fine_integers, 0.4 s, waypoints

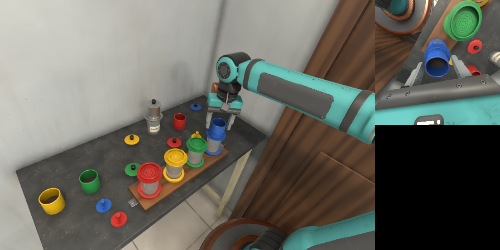R 447 49 145, 0 0 -100, 50 87 0, 67. Camera 32 492 613, 62 -46 -63, -51 -85 12
44695,4943,14498,-8132,-30330,-8,6736

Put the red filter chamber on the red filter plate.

45379,5002,19675,-8308,-30280,16,6736
